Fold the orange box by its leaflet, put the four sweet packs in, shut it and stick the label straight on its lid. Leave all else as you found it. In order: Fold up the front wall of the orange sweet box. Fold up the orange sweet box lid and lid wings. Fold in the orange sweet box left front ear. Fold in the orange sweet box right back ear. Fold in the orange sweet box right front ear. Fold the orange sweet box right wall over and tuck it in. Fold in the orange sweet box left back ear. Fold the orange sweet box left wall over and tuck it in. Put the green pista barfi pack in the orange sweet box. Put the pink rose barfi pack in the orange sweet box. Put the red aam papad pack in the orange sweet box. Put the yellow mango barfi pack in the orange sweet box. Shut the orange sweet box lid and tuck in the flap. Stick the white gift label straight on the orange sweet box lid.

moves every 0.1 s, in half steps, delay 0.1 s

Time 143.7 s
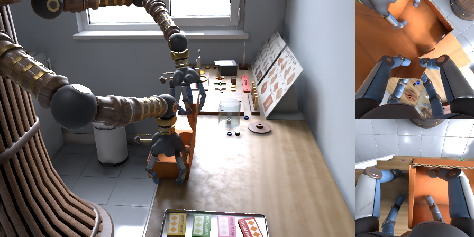C527 R486693516500600498576501565098t500441679i559501679m500559679r441500679e435583435 L509654574516592465403520509038t500528679i529500679m500471679r471500679e452551685

Lt500495500i495500500m500505500r505500500
Lt500495500i495500500m500505500r505500500
Ri499502500 Lt500495500i494500500m500506500r505500500
Lt500495500i494500500m500506500r505500500
Rm503497501 Lt500495500i494500500m500506500r505500500
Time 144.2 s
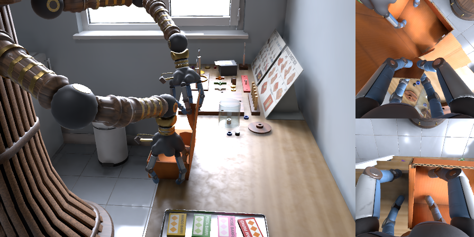C527 R486693516500600498576501565098t500441679i559501679m500559679r441500679e435583435 L509654574516592465403520509023t500521679i521500679m500478679r478500679e452551685

Ri499502501 Lt500495500i494500500m500506500r505500500
Lt500495500i494500500m500506500r506500500
Ri499501501 Lt500495500i494500499m500507499r506500500
Lt500498500i493500499m501502499r506500500
Lt500500499i494500499r506500499
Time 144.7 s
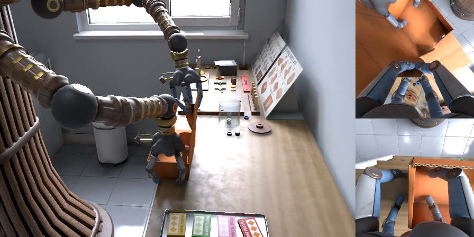C527 R486693516500600498576501565098t500441679i559501679m500559679r441500679e435583435 L509654574516592465403520509009t500514680i513500679m499485680r485500680e452551685

Lt500495497i495500497m501508496r506500496
Ri499501501 Lt500486493i483499489m501521489r518500489
Lt500478487i472499480m501531480r528501480
Lt500476484i468499476m501533476r532501476
Lr531501477
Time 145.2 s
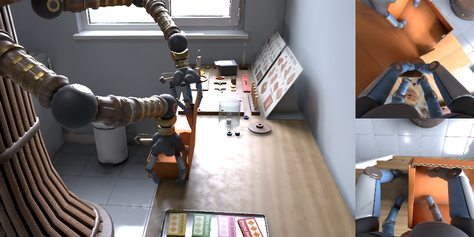C527 R486693516500600498576501565098t500441679i559501679m500559679r441500679e435583435 L509654574516592465403520509004t500511678i510500678m498488679r489499678e452551685

Ri499501501 L500496500498508499500t500478485
Ri499500501 L508496503497524500500m502531477
L512498507497534500500i470499477r531502477
L514498505496536499500
L514498505494538501500
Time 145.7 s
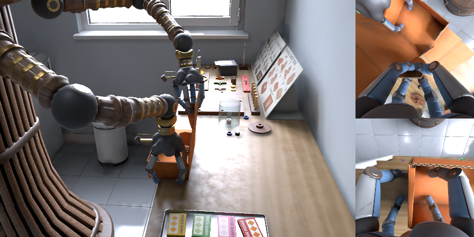C527 R486693516500600498576501565098t500441679i559500679m500559679r441500679e435583435 L511654575509592461406521527003t500511678i510500678m498488678r489499678e452554685

L515498504494538501500e506530489
L515500504496538499500
L514500501496538499500
L516498499497536500500
L516500499497536500500m503531478
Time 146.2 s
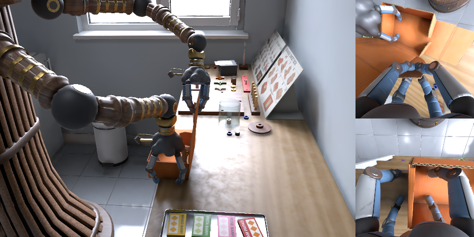C527 R486693516500600498576501564097t500441679i559500679m500558679r441500679e435584435 L515655576492590457423522560003t500511678i510500678m498488678r489499678e453564681

Rm503499500 L517500498496538499500e520524463
Ri498500501 L515500496496538499500e524518458
L514500495496536499500e523520455
Ri499499501 L515500494496536499500e524520451
L515500494497536500500e526516445
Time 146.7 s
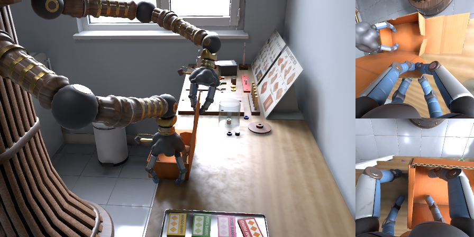C527 R486693516500600498576502564097t500441679i558501679m500558678r441500679e435584435 L520655576476588458449525582003t500511678i510500678m498488678r489499678e459569671

Rm502500501 L513500492497536500500e531508438
L514500491496538499500
L514500488496538499500i469499476m504531478r531503477
Ri500498501 L510500490497530500500
Ri500498502m502501502
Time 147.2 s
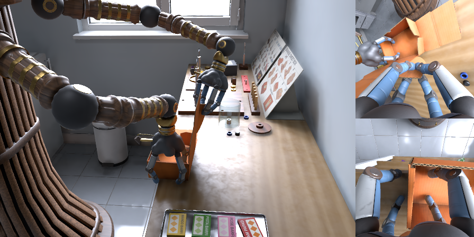C527 R486693516499600498577502564097t500441679i558501679m500558678r441500679e435584435 L523655574462586466479528594003t500511678i510501678m499489678r489500678e465571656

L496498499500498500500t500488493i482499488m502518489r518502489
Ri500497502 L490498503503484500500t500499499i498500499m500502499r502500499
Rm501502501 L489498504503474500500t500501500i501500500m500499500r499500500
Ri501497501 L486498505503472500500t500501500i501500500m500499500r499500500e485496536
L486498505503472500500t500499499i499499499m501501499r501500499e487492535
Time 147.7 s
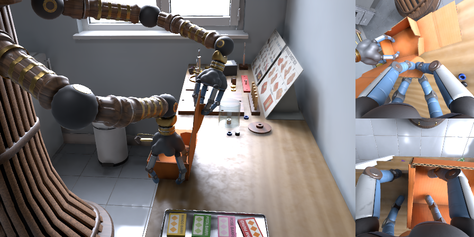C527 R486693516500600498577502564096t500441679i558501679m500557679r441500679e435584435 L522655575468587462465526590008t500514679i512501679m498486679r486499679e463570663

Rm501503501 L486498505503474500500t500500499i500499499m501500499r500500499e485496534
Ri501496501 L489498504503474500500t500503499i504500499m501497499r497500499e486498529
Ri502496501 L489496504503476500500t500511499i513499499m502489499r489501499e485498526
L491494506501480498500t500506500i508499500m502494500r494501500e488498523
Rm501504501 L490496503500482500500t500507501i509499501m501492501r492501501e491494518
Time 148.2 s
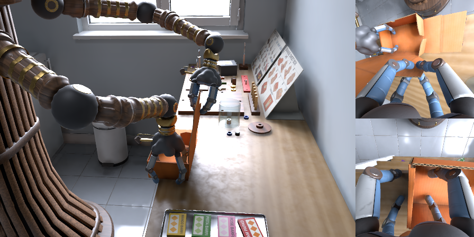C527 R486693516500600498577501564097t500441679i558501679m501557679r441500679e435584435 L519654576478588458445524580023t500522678i520500677m500479678r479500678e458568673

Rm501504502 L493496502502484501500t500509501i510500501m500490501r490500501e493496512
Ri502495501 L496496499i510500501r490500501
hold
Ri502495501m500505502 Lt500502500m500497500
Li501500500r499500500
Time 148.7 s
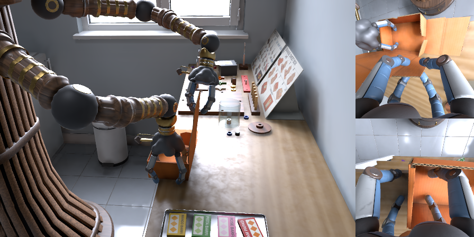C527 R486693516500600498577501564096t500441679i558501679m501557679r441500679e435584435 L518654577481588457440524576041t500531679i531500679m500470679r469500679e457567675

L501488506
Rm500506501 L505466516
Ri503495501 L507452530504500498500t500503500i502500500m500497500r498500500
Ri503494501 L505456546508500496500e493458520
Rm500507502 L497480558514500495500t500504500i504500500m500496500r496500500
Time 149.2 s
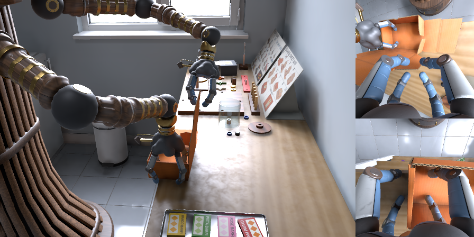C527 R486693516500600498577501564097t500441679i558501678m501557678r441500679e435584435 L520646583482590460440523577047t500533679i533500679m500467679r467500679e455561679

L487516558520500493500t500505500i505500500m500495500r495500500
Ri503494502m499507502 L482546551523500492500i505500500r495500500
L482562541524502495500t500506500i507500500m500493500r493500500e505496494
Ri503494502m499508502 L482574524521502498500t500503500i504500500m500496500r496500500e512508481
L485586504517502500500t500507500i507500500m500492500r493500500e521526465
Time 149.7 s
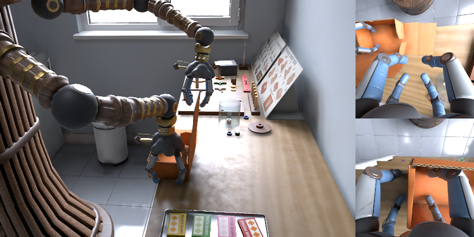C527 R486693516500600498577502564097t500441679i559499679m500558679r441500679e435584435 L516659597487597478442510581062t500541679i540500679m500460679r460500679e454558681

L486594492512502504500t500504500i504500500m500496500r496500500e521542458
Ri503497501 L486596485511502506500t500507500i508500500m500492500r492500500e524548451
L490590487510500503500t500503500i504500500m500497500r496500500e520548453
Ri502499501 L490580490508500503500t500505500i506500500m500495500r494500500e513550460
Ri502500501 L494564495e508540469
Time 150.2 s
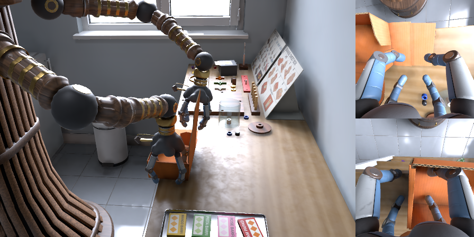C527 R486693516499600498576502565098t500441679i560497679m500558679r441500679e435583435 L513684595482598488442500582077t500548679i548500679m500452679r452500679e459570670

L497550498m500497500
Ri502501501 L489530502
L472512504501498498500
Ri501502501 L464504505501496498500
L472502504500494500500
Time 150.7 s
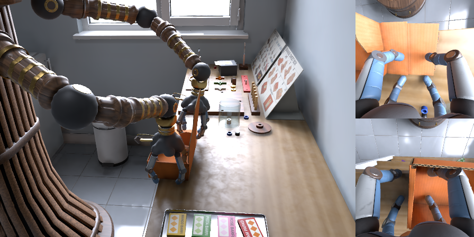C527 R486693516499600498576502565098t500441679i560497679m501559679r441500679e435584435 L509692596484598489441500581082t500551679i551500679m500449679r449497678e458573671

Ri501503501m499507502 L479502502499494502500r500503501
Ri501503502m498507503 L480504503499494504500r501504501
Ri501504502 L482504501499496504500r502505500
Lr503506500
Ri501505501m497506502 L493494500r503507500e501496498
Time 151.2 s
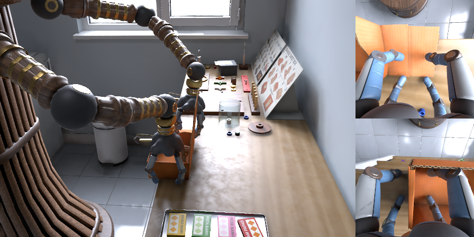C527 R486693516500600498576501565099t500441679i559497679m501560679r441500679e435583435 L506691596485598488438500579082t500551679i551500679m500449679r446496679e456573674

Rm497505502 L497472500499498502500r504508500e502482504
Ri502506501 L490454503496496495500t500501500i501500500m500499500r503506500e489472529
Rm496505502 L463456510490494483500e464466565
L441468516486492472500t500502500i502500500m500498500r501502499e442470589
L431478519484492468500i501500500r499497500
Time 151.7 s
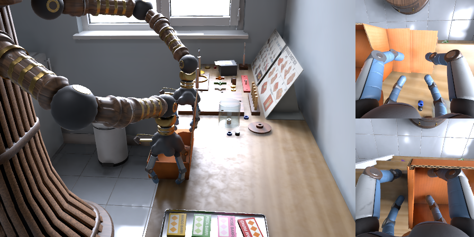C527 R486693516500600498576501566099t500441679i559500679m501560679r441500679e435584435 L499683598498598482436513576084t500552679i552500679m500448679r449504679e449564687

Ri502505500 L431484516484492468500t500502500i502500500m500498500r497496500
Rm496505501 L430488513485492469500i501500500
Rm495504501 L430490513484492471500t500502500i502500500
L433490513483490470500t500501500i501500500m500499500
L442498511483490470500r499500500
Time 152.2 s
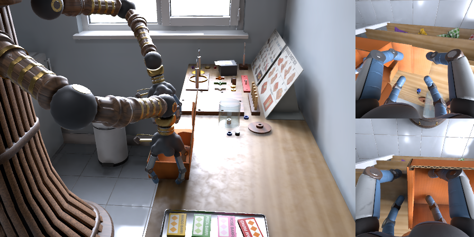C527 R486693516500600498576501565099t500441679i559502678m501559679r441500679e435584435 L481679602528591468438543566089t500554679i554500679m500446679r446500679e421573710

Ri501502501 L457512508481490471500
L474528505480488473500
Ri502501501 L486538499477488473500
Ri502500501 L491546498476488475500
Rm495504501 L496550499475486477500
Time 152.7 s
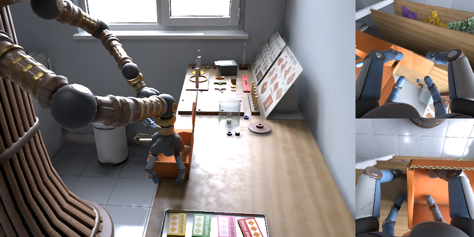C527 R486693517500600498576501565099t500441679i559502678m501559679r441500679e435584435 L475686603554572456446569548089t500554679i554500679m500446679r446500679e382602715

L497540498482488481500
Ri502499502m494504502 L497520498492494491500
Rm494503502
L500502500500500500500
Ri502498501
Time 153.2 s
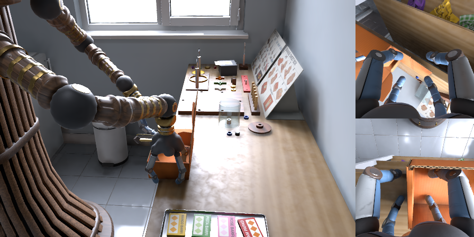C527 R486693517500600498576501565098t500441679i558502679m500559679r441500679e435584435 L475691602562563453450578539089t500554679i554500679m500446679r446500679e367613710

hold
L500486500503502502500
L506464499507508510500
L511446496510512520500
Ri503498501 L518434493512514524500e641378535
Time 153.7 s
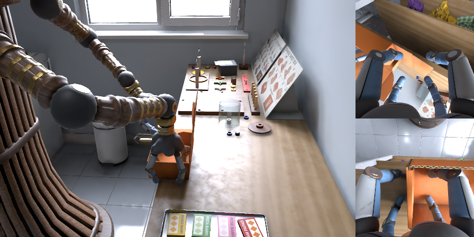C527 R486693517500600498576501565098t500441679i558501679m500559679r441500679e435584435 L475686603557568453448574543089t500554679i554500679m500446679r446500679e373608713

Ri503498501 L526432485518514523500e640390512
Ri503498501 L540442470521512518500
L552460454524508511500
L559482447524504501500
Ri503497501 L558498449521500495500
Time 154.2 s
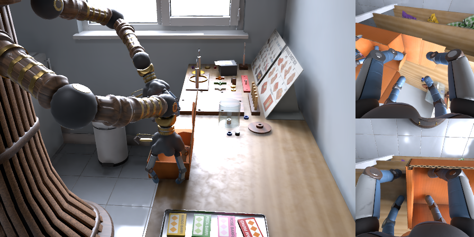C527 R486693517500600498576501565097t500441679i559501679m500558679r441500679e435584435 L486673596540583463443555561089t500554679i554500679m500446679r446500679e411583713

Rm493505501 L548504456518498493500
L538502469512498494500
L532500484505498496500e536500472
Ri503497502 L529500494
Rm493505502 L528500496
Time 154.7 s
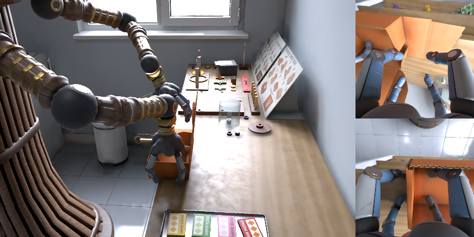C527 R486693517500600498576501565098t500441679i559501679m500559678r441500679e435584435 L498673588544586473444550566089t500554679i554500679m500446679r446500679e430585700

L531500495
Ri503496502 L531498495
L524498495
hold
Rm497503501 L490500500
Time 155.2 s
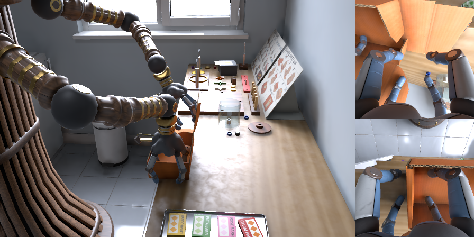C527 R486693517500600498576501565099t500441679i559500679m497560679r441500679e435584435 L506674587544586473444550566089t500554679i554500679m500446679r446500679e434584697

L465500504m500499500
Ri503497501m499502501 L443498510497500500500e469504525
Rm500501501 L426496522493500502500
Rm501501501 L423494537488502506500
L426492550480502507500
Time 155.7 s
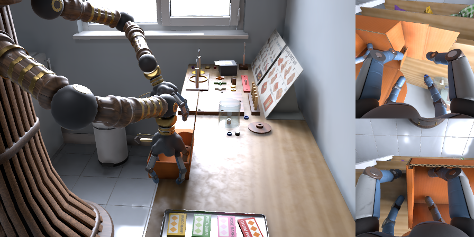C527 R486693516500600499576501565100t500441679i560500679m497561679r441500679e435584435 L490673592542585468443552563089t500554679i554500679m500446679r446500679e421585707

Ri502496500m502500501 L434504556475500504500
Ri501496500 L443526550474496495500
Rm502499501 L455548537477492488500
Ri500497501m503499501 L471562519483488480500e374594496
L484566505487486478500e380608473
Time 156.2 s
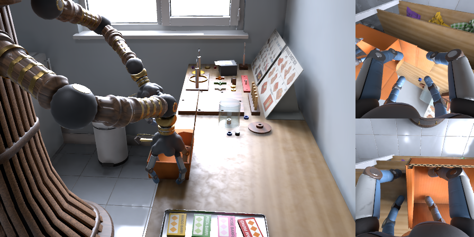C527 R486693516500600498577501564099t500441679i560500678m497560679r441500679e435584435 L477680603548574453444567549089t500554679i554500679m500445679r446500679e392591717

Rm504499501 L487562500488486479500e384606459
Ri499497501 L491546498492490484500e410578460
Rm504498501 Le459538477
Rm505498501 L498504499500498497500e494508495
Ri498498501m505497501 Le504500501
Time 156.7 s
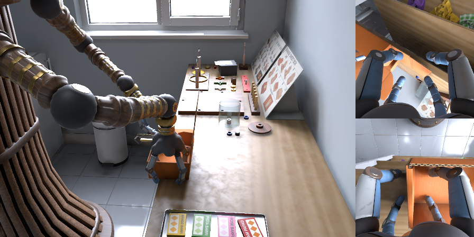C527 R487693516500600498577501564100t500441679i561499679m498560679r441500679e435584435 L475691603562563453451578539089t500554679i554500679m500445679r446500679e366613710

hold
Ri497498501m505497501
Rm506497501 L506498499
Ri496498501 L520498497
Ri496499501m506496500 L529500494
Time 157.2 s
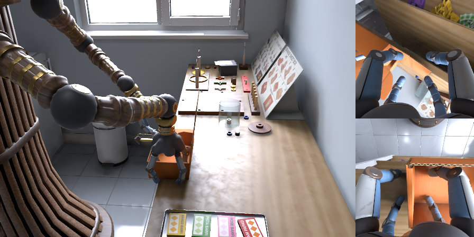C527 R487693516500600498577501564099t500441679i561499679m498560679r441500679e435584435 L477691603562563453451578539089t500554679i554500679m500445679r446500679e367613710

Rm506496500 L534500495
Ri496499500 L534498495
L532498494
Ri496499500 L525492496
L514476498
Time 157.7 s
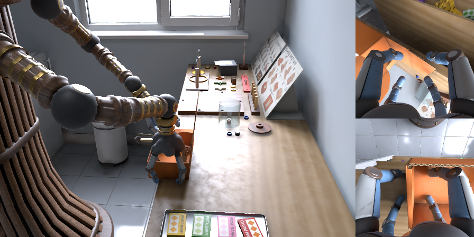C527 R486693517500600498577501564097t500441679i559499679m502558679r441500679e435584435 L486691602562563453451578539089t500554679i554500679m500445679r446500679e377613709

L504466498
Ri496499500m502499500 L498462499
L504456495500502500500
L508446489
Ri495499501m501499501 L510436480
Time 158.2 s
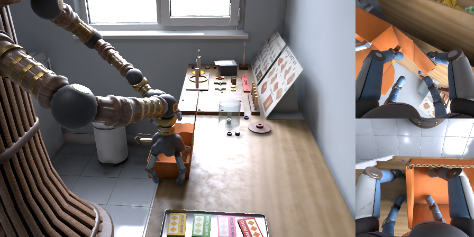C527 R486693517500600498577501564097t500441679i559500678m501558678r441500679e435584436 L488681602562563452451578539090t500555679i554500679m500445679r446500679e380609711

L507428470499500502500
L501428461496504505500
Rm501499501 L499432452494506508500t500498499
L500440443494508511500
L500452433500508513500
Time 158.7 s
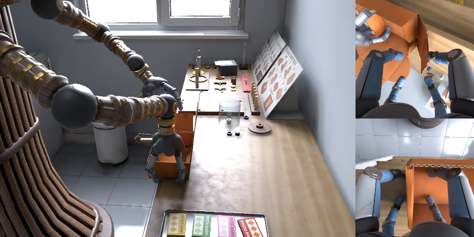C527 R486693517499600498576502564097t500441679i559500679m501558679r441500679e435584436 L489662592557564449448576538090t500555679i554500679m500445679r446500679e391601713

Rm501499501 L499462427506510512500
L498472422510510513500t500498500
Rm500500501 L497480420512510514500
L496488425510510513500
L499488454509508512500
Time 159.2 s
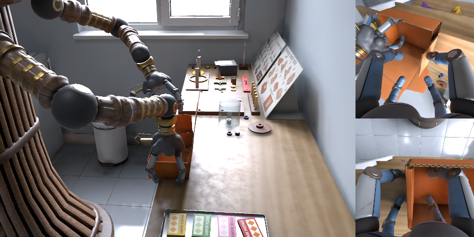C527 R486693517499600498576501565097t500441679i559500679m501558679r441500679e435584436 L488655571543575449443566549089t500554679i554500679m500445679r446500679e418593705

Ri496499500 L504480511506508512500
L508478556504510515500e508404533
L511482583503512520500e496386542
Rm499500501 L514494592503512522500e491394536
L512512594505512524500t500501500e491420523
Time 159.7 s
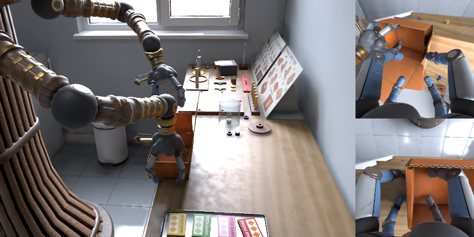C527 R486693517500600498576501565097t500441679i558500679m500558679r441500679e435584435 L490651581527583451439554558088t500553679i554500679m500445679r446500679e427573706

L511526593505514526500
Rm500501501 L510534590504514525500
Ri497499500 L510544584502512521500
L509556579500510517500
L510564567498508513500e490550497
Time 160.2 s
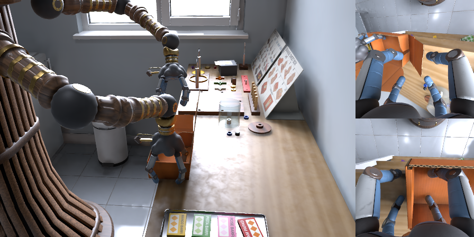C527 R486693517500600498576501565097t500441679i559500679m501558679r441500679e435584436 L492660606502587451436539566089t500554679i554500679m500445679r446500679e422564711

Ri497499501m499501502 L508572553494506511500e493554492
L505574536494504508500e497556488
L501570516495502504500
L498552499
L498524496
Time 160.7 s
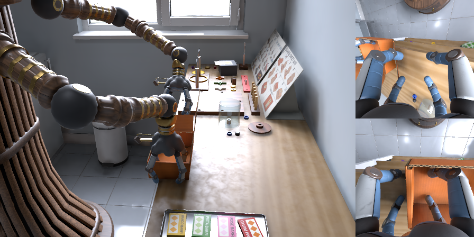C527 R486693517500600498576501565097t500441679i558500679m501558679r441500679e435584435 L494680616493584446436538567089t500554679i554500679m500445679r446500679e419581709

hold
Rm498502501 L498498499
hold
Ri498499500
L500498500
Rm498502501 L501498488496500499500
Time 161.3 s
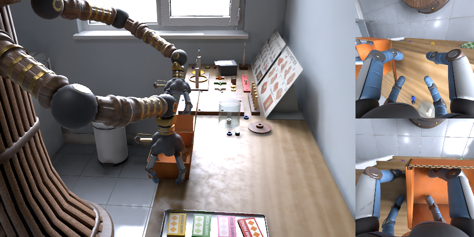C527 R486693517500600498576501565097t500441679i558500679m500558679r441500679e435584435 L493681617493584446436538567089t500554679i554500679m500445679r446500679e419581709

L496498465489500502500
L492496447483500502500e501536486
L493486440484500501500e502528487
L494474438484500501500e505522486
Rm498503501 L492472437486500502500
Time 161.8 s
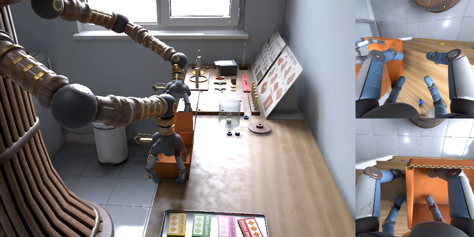C527 R486693517500600498576501565097t500441679i558500679m500558679r441500679e435584435 L492678603492576436436545562089t500554679i554500679m500446679r446500679e419588706

L491474438486500502500
Ri499498501 L492478437486500502500
L492484437484500501500e507530480
Rm498502502 L493490435484500501500
L492498434484500501500
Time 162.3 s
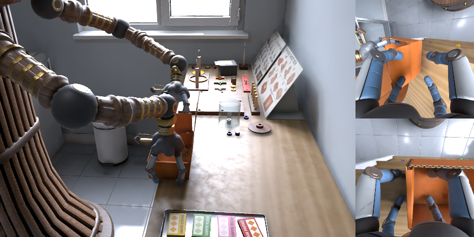C527 R486693517500600498576501565098t500441679i558500679m500559678r441500679e435584435 L490673586491567426435552555089t500554679i554500679m500446679r446500679e420595702

L492502437483500500500
Rm497503502 L494504448484498501500t500501500i501500500m501498500r499500500e499542474
L496506462i502500500
L496506472t500502500i503500500m501495501r498500500
L497506473i503500500
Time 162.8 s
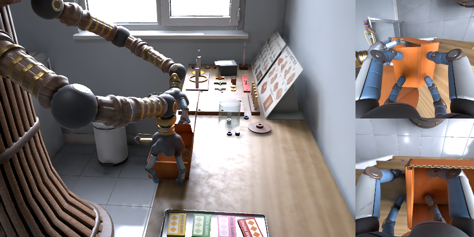C527 R486693517500600498576501565097t500441679i558500679m500558679r441500679e435584435 L489674574491559420434557549089t500555679i555500679m500446678r445500679e420603697

L496506475506502499500i503500500m501495501
L497506480518502499500i501500500
Ri501499501m498505501 L497506480530500497500
L497508480532500497500i499500500r501498500e575420483
L498508483531502498500e576420474
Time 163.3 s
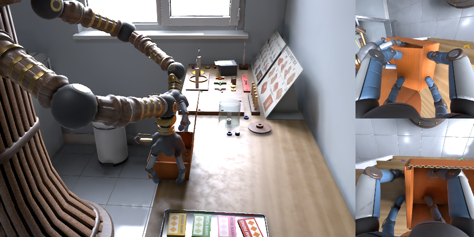C527 R486693517500600498576501565097t500441679i557500679m499558679r441500679e435584435 L489676570492570429435550557095t500556679i557501679m501442679r443501679e428596695

Rm499505502 L498510483531502498500m499501500e575426463
Ri502499501 L499512484532502497500t500499500i498499500m499502500r502499500e571432455
Rm499506502 L498512486531502495500t500494499i492500498m499508498r509499498e568436448
Ri502499502m499506502 L500514487530502497500e562446444
L501514488530500497500
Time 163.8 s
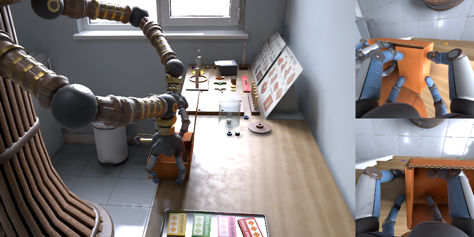C527 R486693516500600498576501565097t500441679i558500679m499558679r441500679e435584435 L489679567495589455437532570088t500554678i551500677m500447678r446501678e450573683

Rm499506502 L500516490530500497500t500495499i496500499m500505499r507499499
Ri503499501 L500518490530500497500i496500500m500505500
Rm500506502 L502516491527500497500t500496500r505499500
L502516494524500498500t500495500i496500500m500504500r505499500
L500514497524500498500t500494499i495500499m500504499r506499499
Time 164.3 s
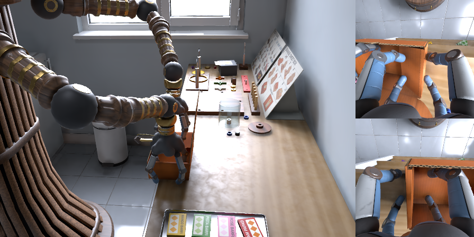C527 R486693516500600498576501565097t500441679i558500679m500558679r441500679e435584435 L490684567497598478437515576078t500550678i546500677m500452677r452501677e461565668

L500512497522500497500t500493498i494500499m500506499r507499499e531484438
Rm499507502 L500512497522500497500t500492499i492500499m500508499r508499499
Ri503498502 L500512497522500497500t500492499i492500499m500507499r509499498
L500510497522500497500t500492498i492500498m500508498r510499497
L498510499520500497500t500491497i491500497m500508498r511499497
